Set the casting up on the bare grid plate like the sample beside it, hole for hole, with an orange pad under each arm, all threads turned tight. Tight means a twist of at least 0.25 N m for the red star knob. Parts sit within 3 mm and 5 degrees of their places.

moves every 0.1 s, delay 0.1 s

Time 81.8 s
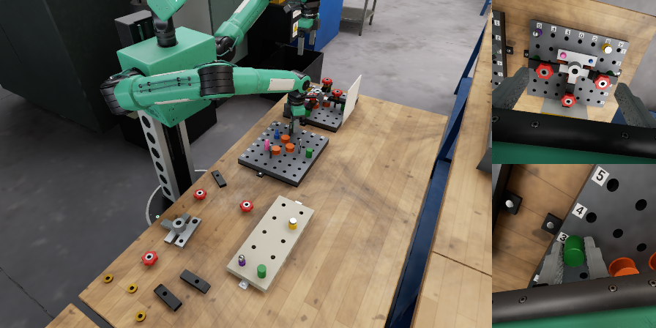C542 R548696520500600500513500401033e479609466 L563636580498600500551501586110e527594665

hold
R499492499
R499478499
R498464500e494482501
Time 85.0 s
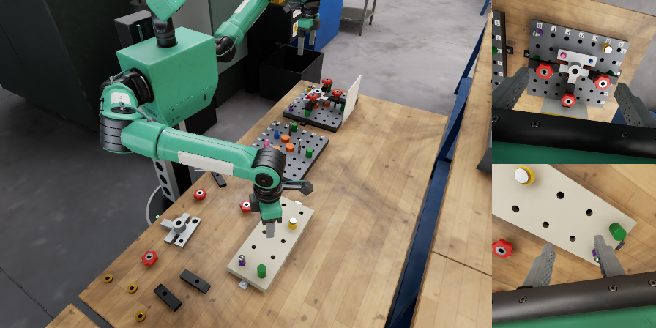C542 R512674375500600501513501401051e425611410 L563636580499600500551501586110e527595665

R490524456
R493527468
R496526482
R498518494
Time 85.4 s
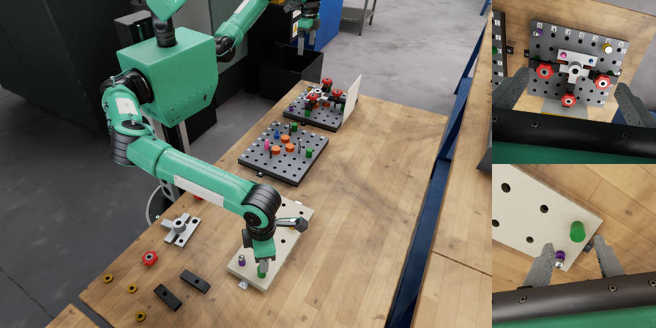C542 R508685360500600501513501401051e429621409 L563636580499600500551501586110e527595665

hold
hold
R499499501
hold
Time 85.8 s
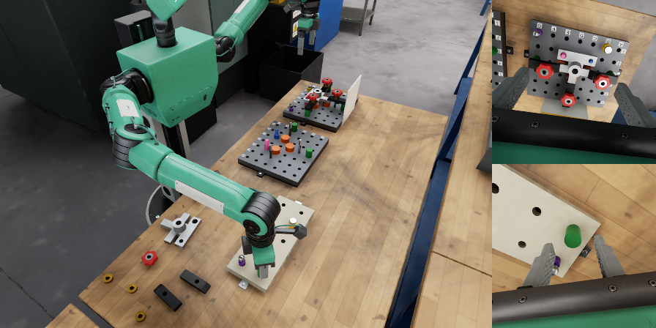C542 R508687360500600500513500401051e429622409 L563636580499600500551501586110e527595665

hold
hold
R499499501
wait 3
R498505501500500501500
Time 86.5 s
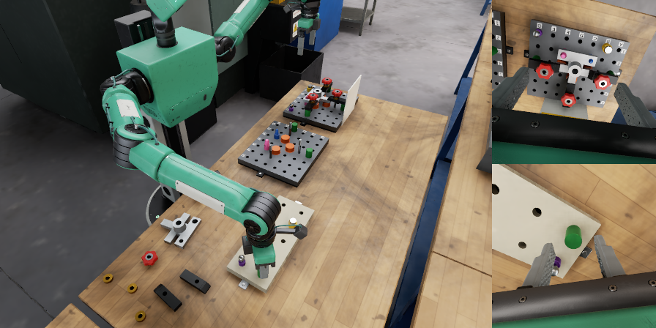C542 R509687360500600500513500401051e429622409 L563636580499600500551501586110e527595665

R498512501500500501486
R499515501
R499515500
R498514500e505505502
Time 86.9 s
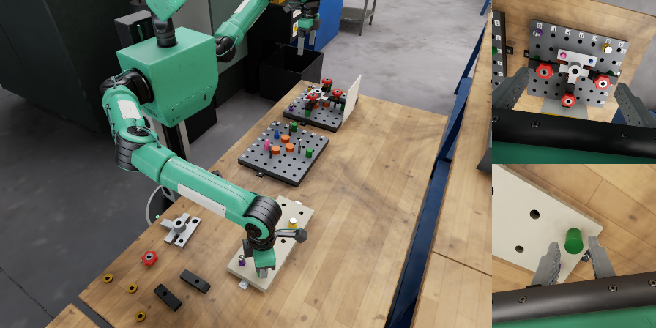C542 R509693360499600500513500401037e430625409 L563636580498600500551501586110e527595665

R498512501500500500500e507504502
R499507501e505506502
R499505500
hold
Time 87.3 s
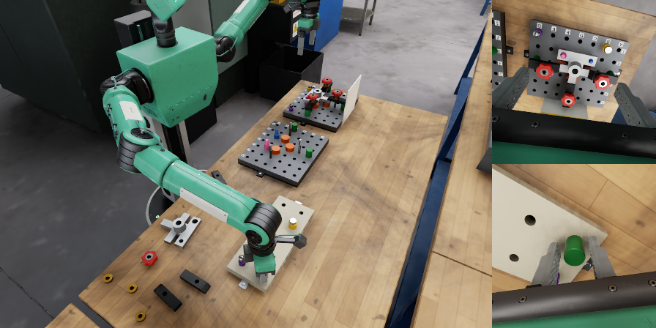C542 R509698360499600500513500401037e431626409 L563636580499600500551501586110e527595665

hold
R498499501500500500463
hold
hold
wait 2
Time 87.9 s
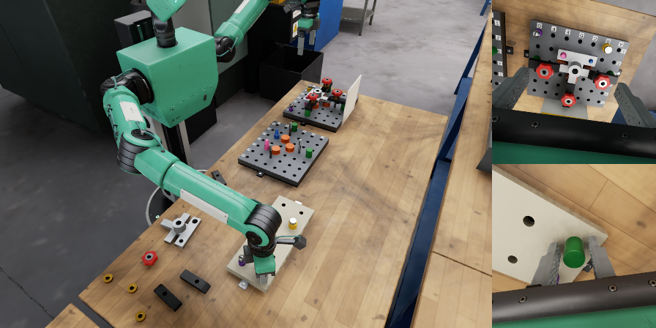C542 R508698360499600500513500401033e431626409 L563636580499600500551501586110e527595665

hold
hold
hold
R499493500
R499485500
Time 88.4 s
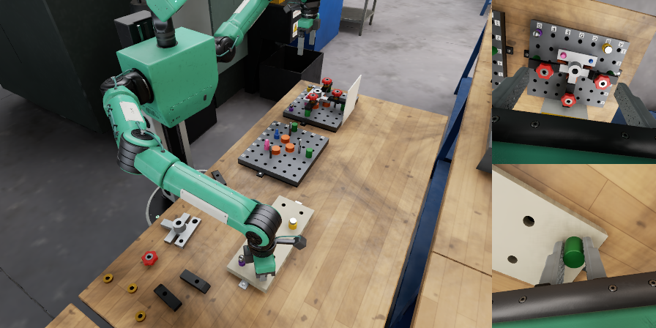C542 R508698360498600500513501401023e431626409 L563636580499600500551501586110e527595665

R499478502
R498475505
R498478517
R499484530
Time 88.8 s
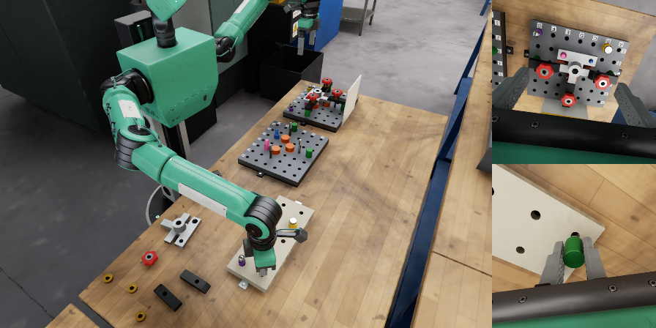C542 R508689362499600500513500401023e428620409 L563636580498600500551501586110e527595665

R500492542
R501497549
R501499553
R500499553
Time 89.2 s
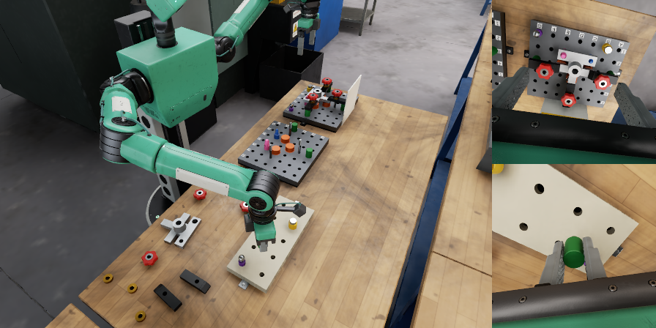C542 R510686381499600500513500401023e422614408 L563636580498600500551501586110e527595665

R500499553e499487503
R501498552
R501499552
R501499552
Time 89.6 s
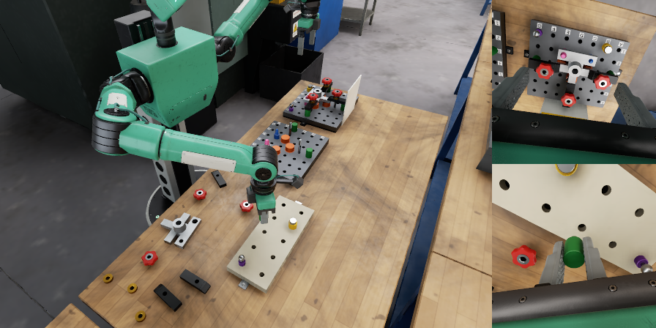C542 R511686404499600500513500401023e422608409 L563636580498600500551501586110e527595665

R501499552
R501498552
R501498552e512491509
R500499551500500499500e515490511
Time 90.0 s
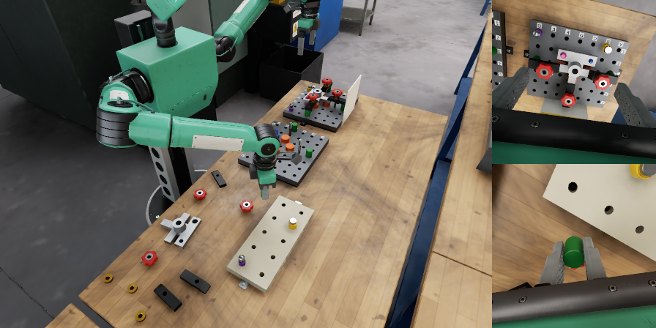C542 R513686427499600500513500401023e426604412 L563636580498600500551501586110e527595665

R500499552e517491512
R501498552e520493514
R501499551e521494515
R500500551e522494516
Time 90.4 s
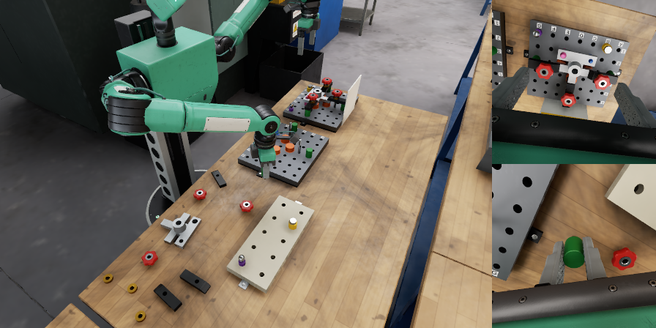C542 R515686450500600499513499401023e434600418 L563636580498600500551501586110e527595665

R500501546e521496516
R500504537e519499514
R499507523e513502509
R499508509
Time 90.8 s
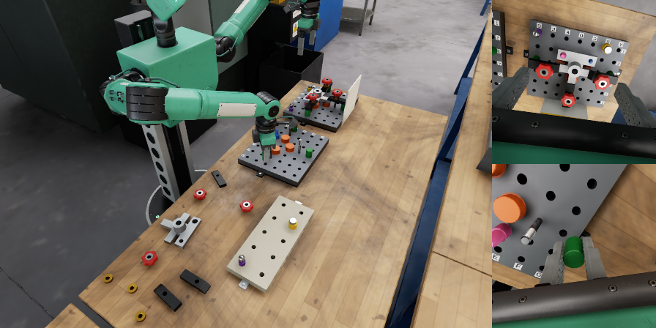C542 R516687469500600499513500401023e442599424 L563636580498600500551501586110e527595665

R499507502
R499503500
hold
R498499500
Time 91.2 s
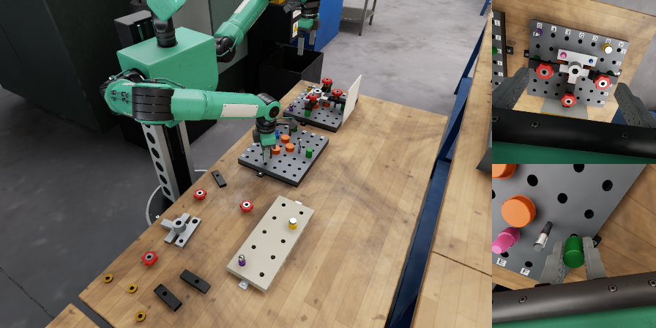C542 R516690470500600500513500401023e443600424 L563636580498600500551501586110e527595665

hold
hold
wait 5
R498501499
R498504499
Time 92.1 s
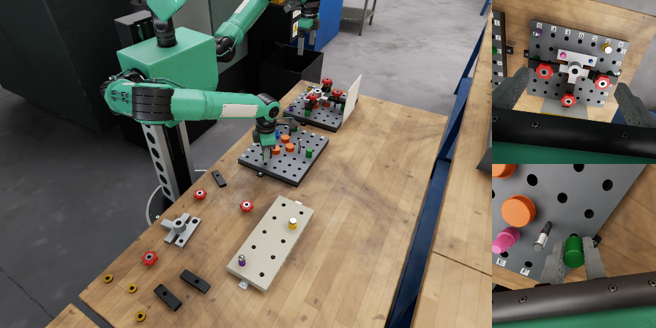C542 R516690470500600500513500401023e443600424 L563636580498600500551501586110e527595665

R498505500501500500500
R499505500
R499506500
R499507500
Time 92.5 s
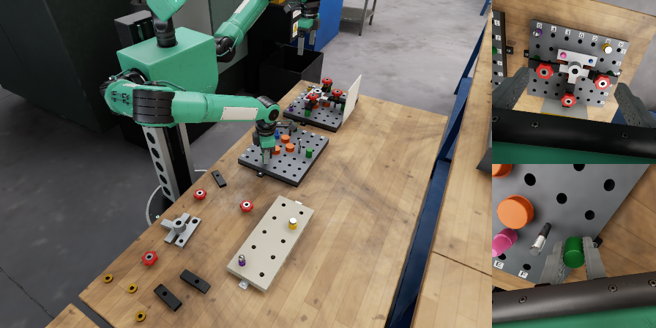C542 R516693470500600501513501401023e444602423 L563636580499600500551501586110e527595665

R499506499
R499505499
R499503500
hold
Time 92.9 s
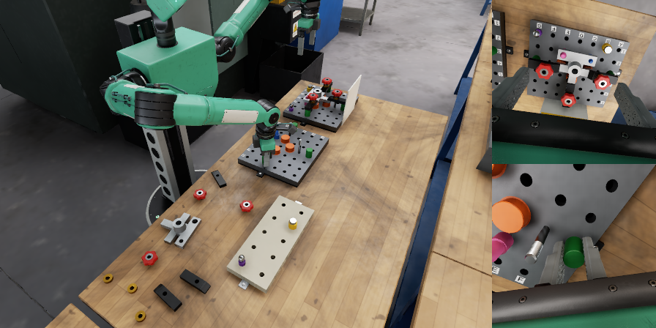C542 R516696470500600501513501401023e444603423 L563636580499600500551501586110e527595665

hold
R499499500500500499510
hold
R499500500500500500500
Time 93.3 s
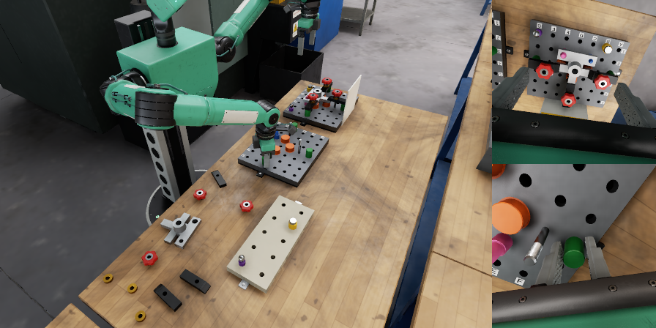C542 R516696470500600500513500401033e444603423 L563636580498600500551501586110e527595665

hold
R498492500
R498478500
R499467499
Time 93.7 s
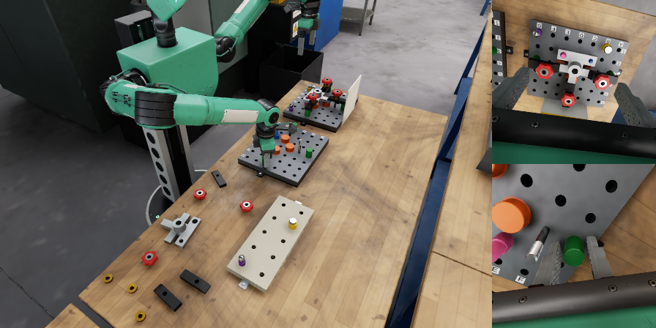C542 R516692470500600501513501401033e443601423 L563636580498600500551501586110e527595665

R499464496
R503470486500500500505e491488499
R508480470
R511490457500500500508
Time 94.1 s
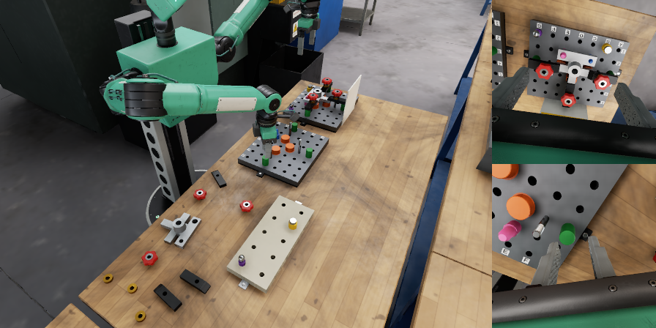C542 R518680463500600500513500401038e439597422 L563636580499600500551501586110e527595665

R513497449
R514499447500500500506
R513499448
R513499449
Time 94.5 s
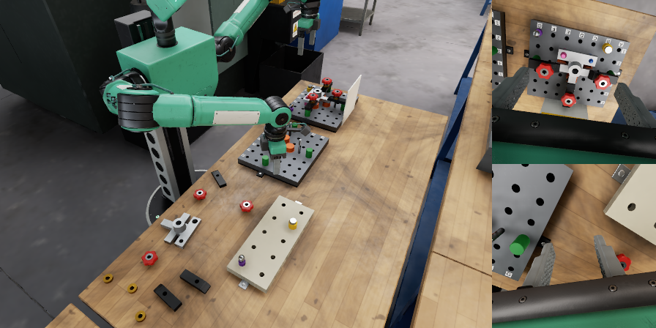C542 R524679440499600501513501401050e436602418 L563636580499600500551501586110e527595665

R514499448e504511498
R514500447e507512500
R513501447e510514501
R513505449
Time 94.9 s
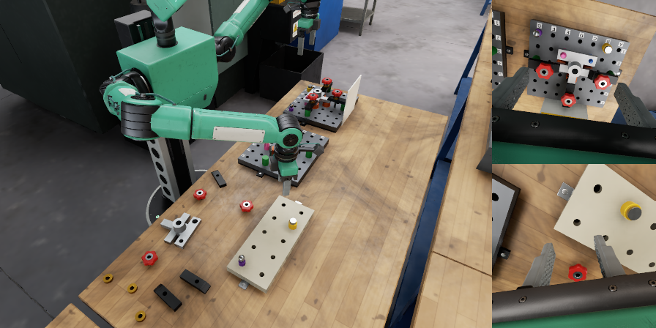C542 R529679416499600501513501401050e438608417 L563636580499600500551501586110e527595665

R513511452
R510517463
R505520478
R502515491
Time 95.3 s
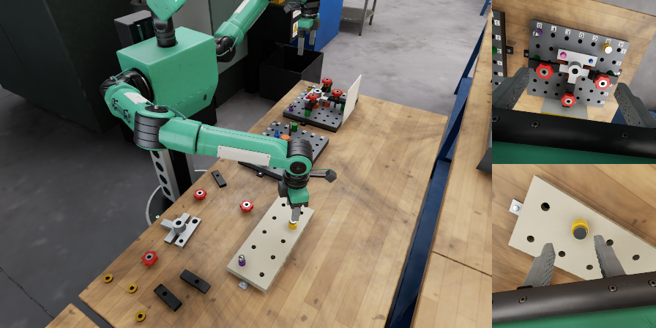C542 R533687400499600501513501401050e443616418 L563636580498600500551501586110e527595665

R500506498
hold
hold
hold
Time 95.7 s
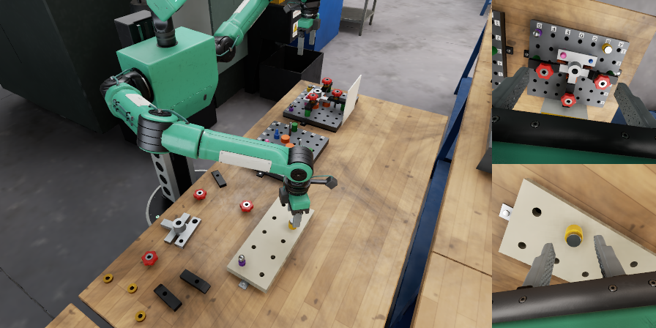C542 R534688399499600500513500401050e444617418 L563636580499600500551501586110e527595665

R498505500
R498511500499500500488
R498514500
R499514500
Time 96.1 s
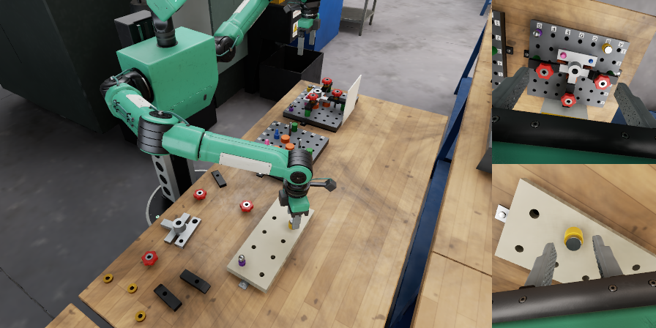C542 R533693399499600500513500401038e444619418 L563636580498600500551501586110e527595665

R499513500
R499510500
R498507500
R498504500
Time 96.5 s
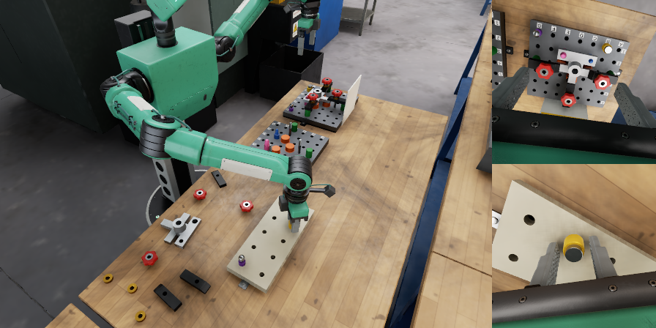C542 R533698399499600500513500401038e444622417 L563636580498600500551501586110e527595665

R498502500
R499500500
hold
R499499500500500499461
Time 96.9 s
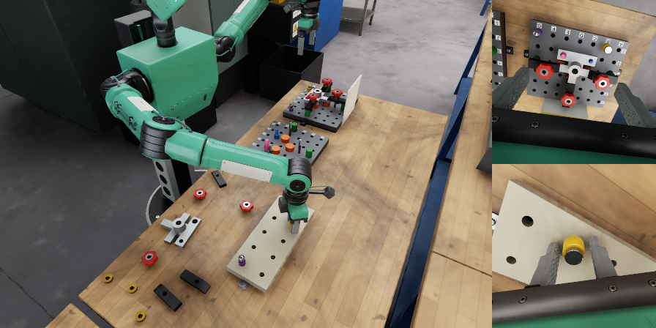C542 R534698399499600500513500401038e444622417 L563636580499600500551501586110e527595665

hold
hold
hold
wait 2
R498492500
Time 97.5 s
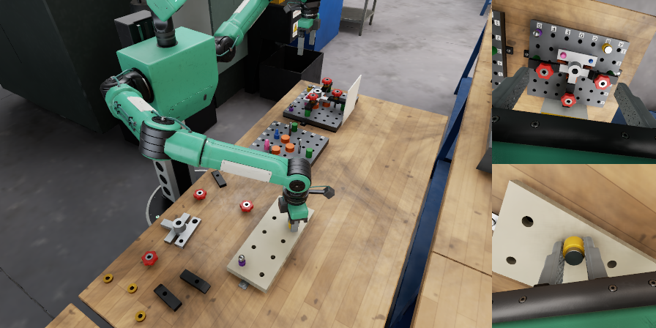C542 R534698399500600499513500401025e444622417 L563636580498600500551501586110e527595665

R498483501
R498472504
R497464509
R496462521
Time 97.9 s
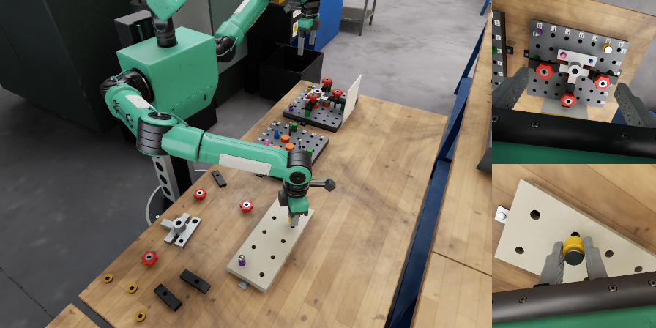C542 R533688401500600499513499401025e442616417 L563636580498600500551501586110e527595665

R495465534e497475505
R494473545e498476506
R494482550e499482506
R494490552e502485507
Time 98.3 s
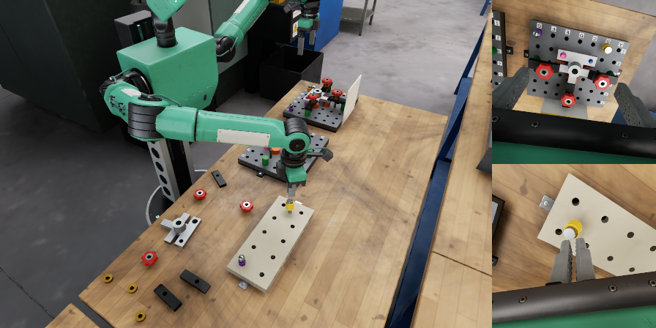C542 R532676420500600499513499401000e440606419 L563636580498600500551501586110e527595665

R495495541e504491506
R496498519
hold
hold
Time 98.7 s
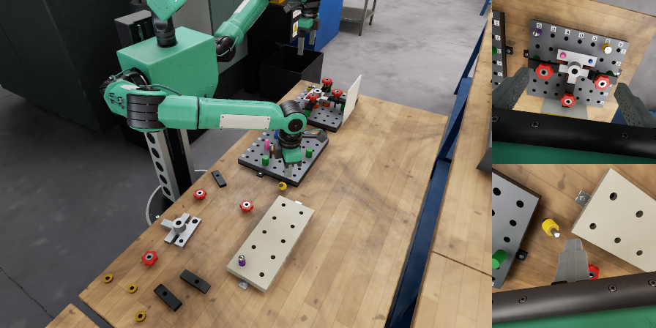C542 R532675430500600499513499401000e440603420 L563636580498600500551501586110e527595665

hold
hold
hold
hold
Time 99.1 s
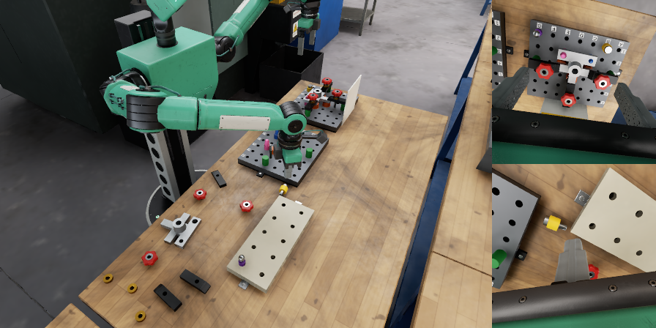C542 R532675430500600499513499401000e440603420 L563636580498600500551501586110e527595665

R497505507499494503510
R496511513498488507516
R496512514497483510500
R496510511496480511506
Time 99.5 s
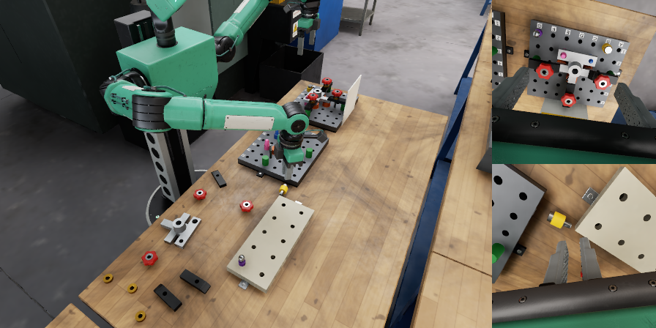C542 R531679434491600496529499404016e445605423 L563636580499600500551501586110e527595665

R495510509495478511500
R495511507494478511507
R496511505493478511500
R497511505492479510507
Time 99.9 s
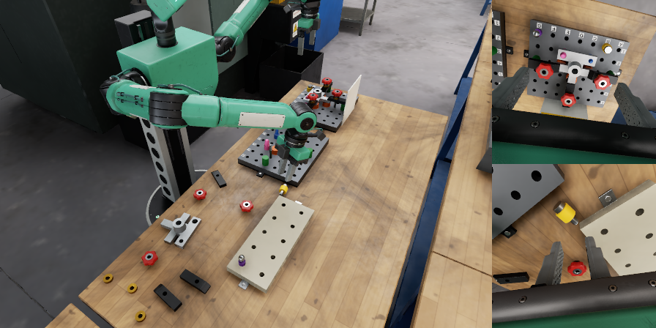C542 R530684438477596483559500419029e454607429 L563636580499600500551501586110e527595665

R498512504491478509500
R498512503491478508506
R498512502490479507500e514499517
R498514501489479507500
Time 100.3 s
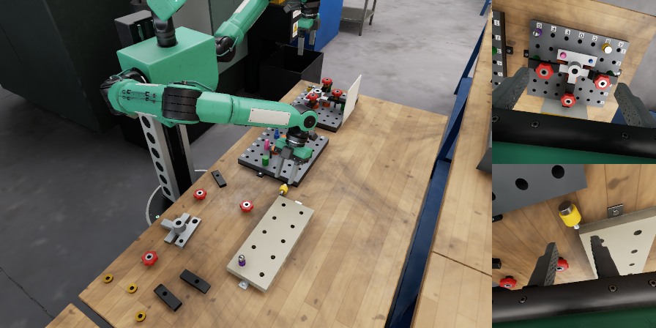C542 R529690439474589462582500443042e460607436 L563636580499600500551501586110e527595665

R499520501491483505500
R500525501494489503500
R499523500497494501500
R499517500
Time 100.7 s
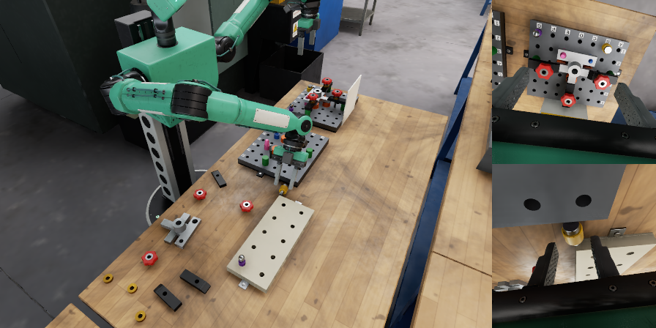C542 R530699439477583449592500460042e464610439 L563636580498600500551501586110e527595665

R499509500
R498504500500500500460
R498501500500500500460
R499500500500500499466
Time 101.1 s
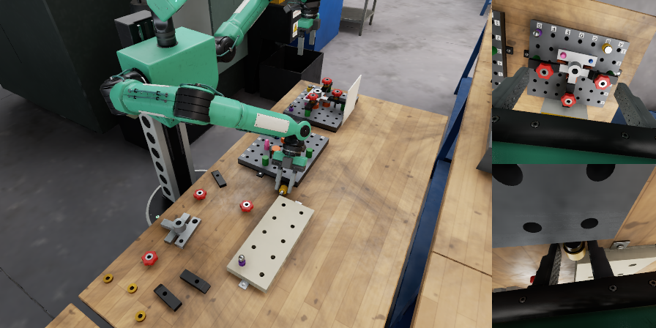C542 R530702439477583448592500460025e465612439 L563636580499600500551501586110e527595665

hold
hold
hold
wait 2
R499493500
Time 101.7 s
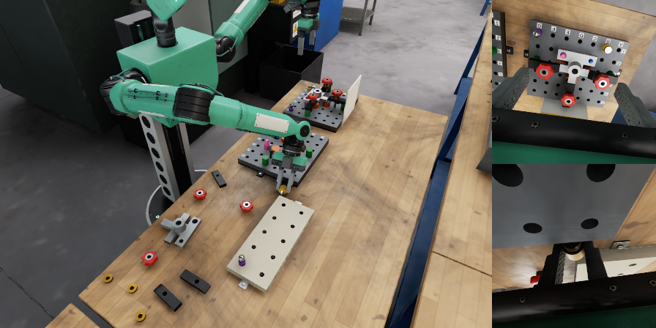C542 R530702440478583448592500460025e465612439 L563636580498600500551501586110e527595665

R499485500501500500500
R498475501
R497468505501501500500
R496461515505505498500
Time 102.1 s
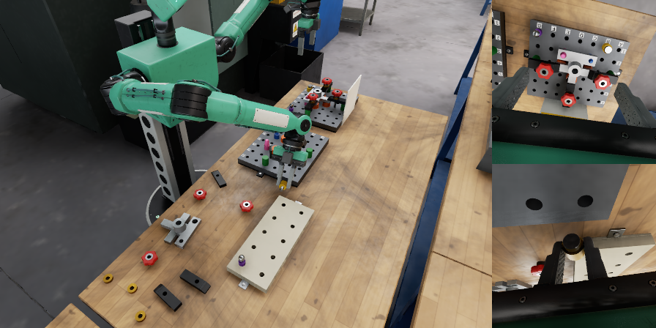C542 R530693440478583449592500460025e463607439 L563636580498600500551501586110e527595665

R495459525510510495500
R494466532514514493500
R494476536517516491500e488491490
R495484536517517489500
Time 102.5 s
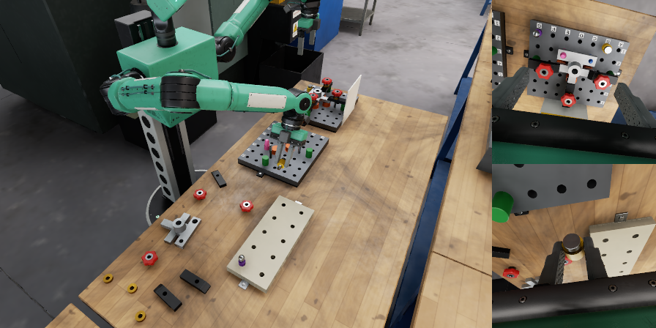C542 R528679454480593471582500443025e457600436 L563636580498600500551501586110e527595665

R496487537517517487500
R496491538516517486500
R496492538515517486500
R497494538515517485500
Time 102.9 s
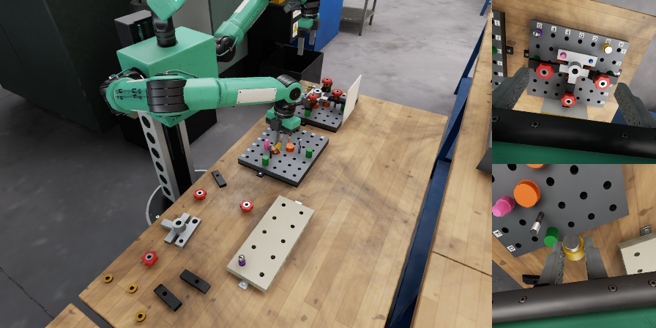C542 R528674470496600496565499424025e450599429 L563636580498600500551501586110e527595665

R497495537514517484500
R498496536512517483500
R499496536511517482500e489491496
R498497535510517481500
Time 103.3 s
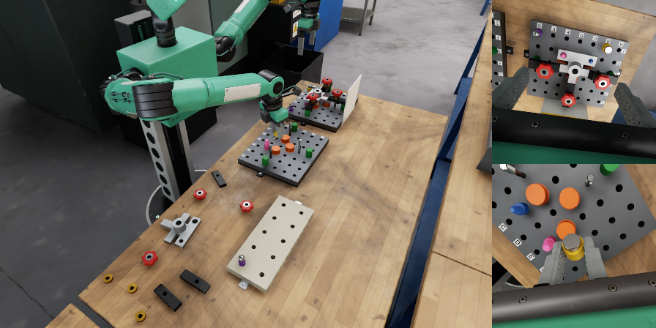C542 R528673486523597511543500410025e443597426 L563636580498600500551501586110e527595665

R498498535508517481500
R498499534507517481500
R498500533506517481500
R497502532505517480500e517496518
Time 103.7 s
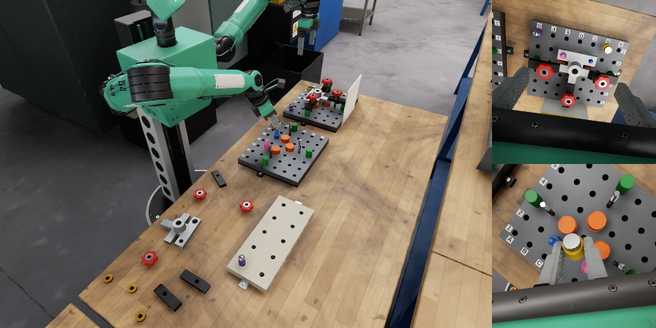C542 R528673501553584510519500402025e444588431 L563636580498600500551501586110e527595665

R497503531503517480500
R497507532502517480500
R497512533501517480500
R497521530501513483500
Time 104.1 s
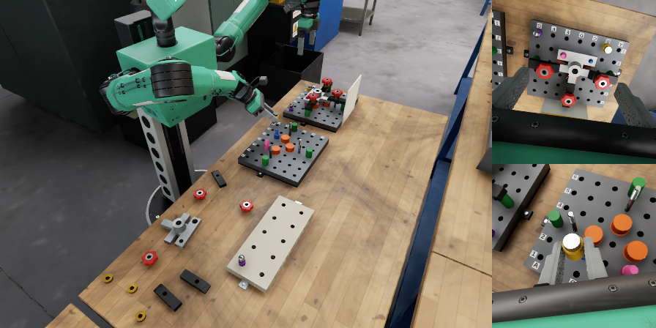C542 R528676516576564494493500400025e460596442 L563636580499600500551501586110e527594665

R496528524500508489500e537534535
R496527514500504494500e524524523
R498520505
R498511500
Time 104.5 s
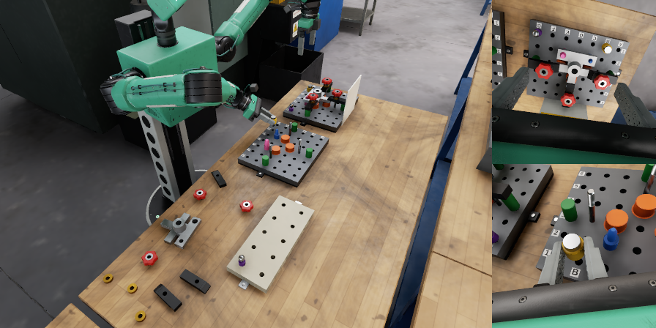C542 R528688523582555488485501401025e472608451 L563636580498600500551501586110e527594665

R498504499
hold
R499499500
hold
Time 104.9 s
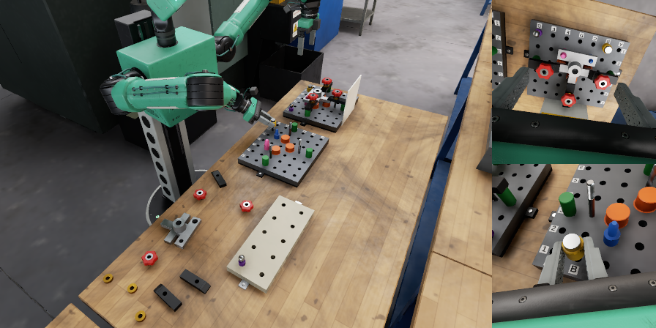C542 R527689523582556488485501401025e472609451 L563636580498600500551501586110e527594665

hold
R499501499
R499503499499500500500
R499503500
R498503500
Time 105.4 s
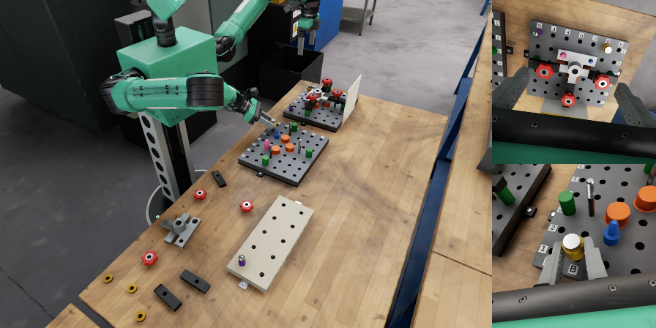C542 R528690523582556488485500401025e472610452 L563636580498600500551501586110e527594665

R498503500
R498503500
hold
hold
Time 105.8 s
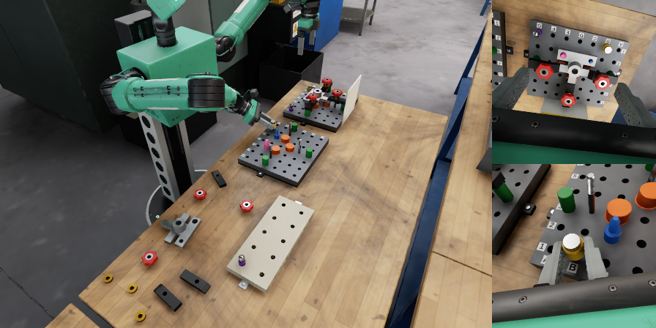C542 R527692523582556488485500401025e473611452 L563636580499600500551501586110e527594665

R499500500
hold
hold
hold
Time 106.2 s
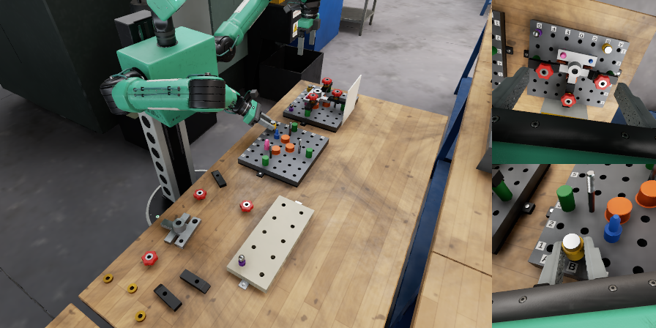C542 R527692523582556488485500401025e473611452 L563636580498600500551501586110e527594665

R499501499
R499504499
R499506500e502502502
R499505500
hold
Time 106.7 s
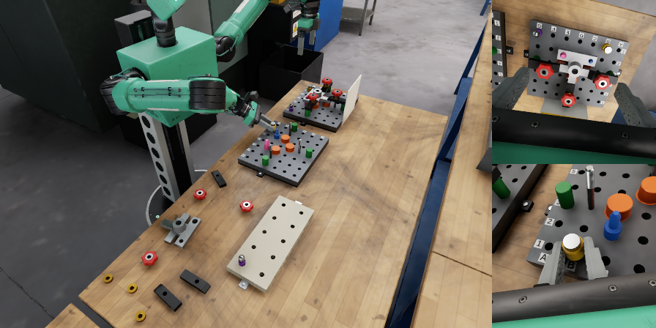C542 R527694523582556488485500401025e474612453 L563636580499600500551501586110e527594665

hold
hold
R499499500500500500510
hold
hold
